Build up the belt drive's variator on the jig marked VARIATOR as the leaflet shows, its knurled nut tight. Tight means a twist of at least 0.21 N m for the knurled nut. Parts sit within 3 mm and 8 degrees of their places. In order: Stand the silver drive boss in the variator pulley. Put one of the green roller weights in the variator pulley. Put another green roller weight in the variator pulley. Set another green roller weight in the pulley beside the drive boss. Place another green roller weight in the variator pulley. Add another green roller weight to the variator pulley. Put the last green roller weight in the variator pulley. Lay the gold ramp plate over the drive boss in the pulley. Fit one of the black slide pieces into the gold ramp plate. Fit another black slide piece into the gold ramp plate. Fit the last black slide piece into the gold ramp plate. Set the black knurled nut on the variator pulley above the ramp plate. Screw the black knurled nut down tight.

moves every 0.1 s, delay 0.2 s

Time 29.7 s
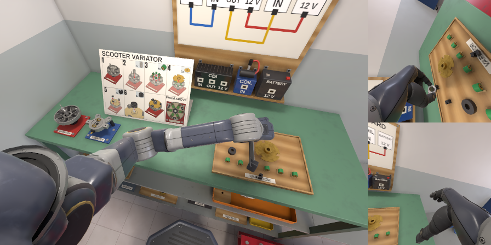C552 R621572274500587549569464563096t515488623i521606624m504606625r487607622l472604602e602609203 L562629339495587550401501490008t515469624i515436625m506455563r490458556l478458551e466607315 E518552

L452493509492484499500e476509493
L452493510491484498500e477510491
L452493510491484497500e477510488
L452493509492484497500e477510487
L451494509492484497500e478510486
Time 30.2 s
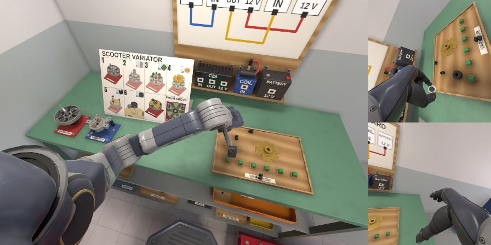C552 R621572274500587549569464563096t515488623i521606624m504606625r487607622l472604602e602609203 L536626343487594532408501461008t515469624i515436625m506455563r490458556l478458551e452613311 E518552

L451494509492484496500e479509484
L451494509493484495500e481509483
L451495509493484495500e483509482
L451494509493484495500e485507483
L452494509494485494500e486506483
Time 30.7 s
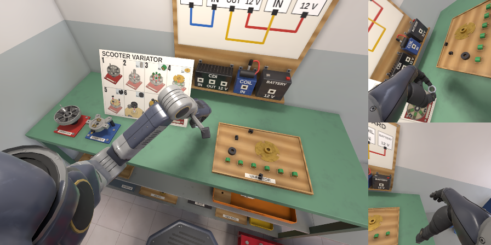C552 R621572274500587549569464563096t515488623i521606624m504606625r487607622l472604602e602609203 L510622348488598514424501435008t515469624i515436625m506455563r490458556l478458551e440618302 E518552

L452495509495485494500e487506483
L451494509495484494500
L451494509495484493500
L451495508495485493500
L451495508496485493500
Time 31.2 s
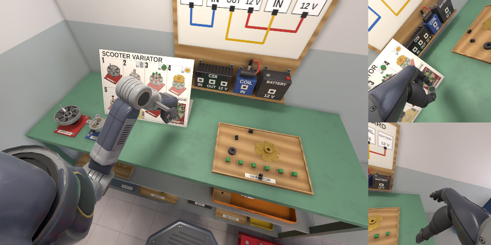C552 R621572274500587549569464563096t515488623i521606624m504606625r487607622l472604602e603609203 L483620353499600501448500415008t514469624i515436625m506455563r490458556l478458551e432622292 E518552

L451495508497484492500
L451496508497484492500
L451496508497485492500e489498494
L451495508498485492500e488497495
L451495507499484492500e490497495
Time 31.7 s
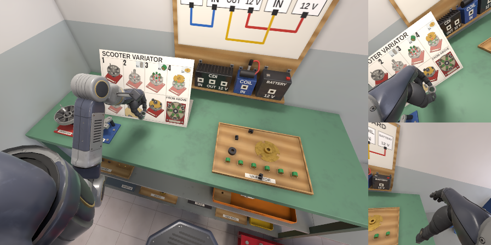C552 R621572274500587549569464563096t515488623i521606624m504606625r487607622l472604602e603609203 L457617357515599496475500403008t514469624i515436625m506455563r490458556l478458551e429624285 E518552

L451496507499484492500
L451496507500485492500
L451496507501485492500
L451496506501484492500
L451497506501484492500
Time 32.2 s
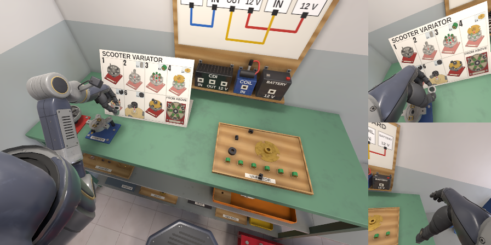C552 R621572274500587549569464563096t515488623i521606624m504606625r487607622l472604602e603610203 L430615362532595501504500400008t514469624i515436625m506455563r490458556l478458551e423622283 E518552

L452497506502485492500
L453497506502485492500
L452497506503484492500e488494499
L452498506504484493500
L452498505504484493500
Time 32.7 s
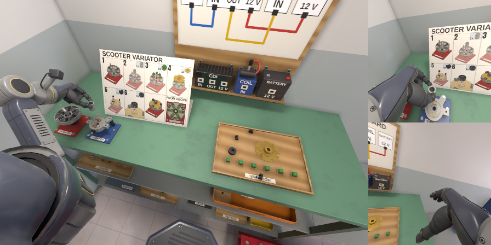C552 R621572274500587549569464563096t515488623i521606624m504606625r487607622l472604602e603609203 L404614367545588515534499406008t514469624i515436625m506455563r490458556l478458551e418620284 E518552

L453499505504484493500
L453500505505484493500
L455501505505485494500
L459503505505486495500
L470505503504489496500
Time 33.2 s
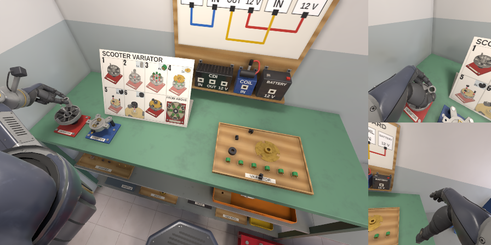C552 R621572274500587549568464563096t515488623i521606624m504606625r487607622l472604602e603609203 L377613371549579536560499420008t514469624i515436625m506455563r490458556l478458551e413616284 E518552

L483505501503493498500
L493503500
hold
Lt504480493r500499500
hold
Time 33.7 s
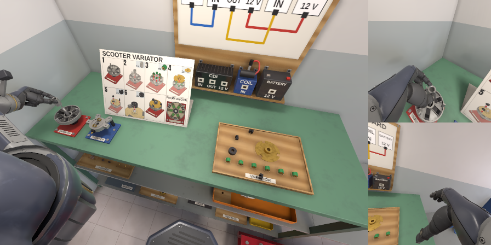C552 R621572274500587549569464563096t515488623i521606624m504606625r487607622l472604602e603609203 L365615373547574547571500429008t514469624i515436625m506455563r490458556l478458551e411614285 E518552

hold
L500499499
L501501499
L503505498
L504512497
